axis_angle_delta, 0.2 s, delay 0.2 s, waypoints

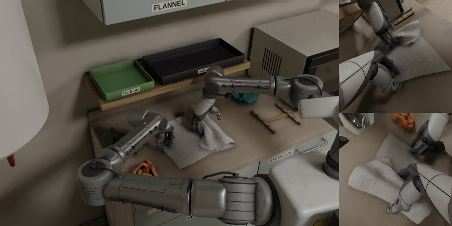R 678 90 43, 9 -42 -90, -18 89 -43, 82, tips 11 2 134, 25 100 135, 6 100 135, -11 101 132. L 621 306 18, 1 -1 -100, -58 82 -1, 18, tips 16 -33 134, 25 -68 135, 7 -67 135, -11 -69 131. Base. Camera -419 521 996, 78 -18 -61, -23 -97 -1

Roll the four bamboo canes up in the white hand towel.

right position: -0.1 0.2 0.2; rotation: -1.00 -0.01 0.07 0.6; gripper: 7.5; thumb: 0.0 0.2 0.0; index: 0.0 -0.2 0.0; middle: 0.1 -0.1 0.0; ring: 0.0 -0.3 0.0
left position: 0.1 0.2 0.2; rotation: 0.68 0.72 0.12 0.4; gripper: 2.2; thumb: 0.0 0.2 0.0; index: 0.0 -0.3 0.0; middle: -0.1 -0.2 0.0; ring: 0.0 -0.2 0.0
base: 0.0 0.0 0.0
